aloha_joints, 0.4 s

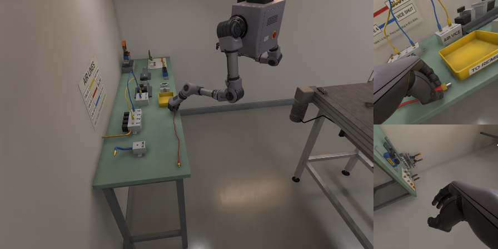R joints -13 24 111 -7 -22 -1, 517 -396 220, 65 -34 -68, 76 37 53, 31, tips 15 24 124, 23 70 125, 5 70 125, -11 40 66, -27 38 59. L joints -18 2 99 -27 -49 64, 382 340 17, 17 -9 -98, -68 -73 -5, 11, tips 15 -28 125, 21 -55 126, 5 -54 126, -11 -40 66, -27 -38 59. Torso joints 621. Base. Camera -627 1262 904, 55 -57 -60, -74 -67 -4
[-0.319, 0.042, 1.734, -0.469, -0.860, 1.114, 0.12, 0.015, -0.028, 0.125, 0.021, -0.055, 0.126, 0.005, -0.054, 0.126, -0.011, -0.040, 0.066, -0.027, -0.038, 0.059, -0.224, 0.412, 1.931, -0.114, -0.383, -0.010, 0.32, 0.015, 0.024, 0.124, 0.023, 0.070, 0.125, 0.005, 0.070, 0.125, -0.011, 0.040, 0.066, -0.027, 0.038, 0.059, 0.621, 0.000, 0.000, 0.000]

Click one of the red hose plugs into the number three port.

[-0.321, 0.040, 1.728, -0.468, -0.856, 1.117, 0.00, 0.017, -0.054, 0.116, 0.020, -0.041, 0.121, 0.005, -0.046, 0.120, -0.011, -0.040, 0.061, -0.027, -0.038, 0.056, -0.226, 0.414, 1.931, -0.116, -0.382, -0.006, 0.32, 0.015, 0.024, 0.124, 0.022, 0.069, 0.125, 0.005, 0.070, 0.125, -0.012, 0.041, 0.066, -0.027, 0.038, 0.059, 0.621, 0.000, 0.000, 0.000]
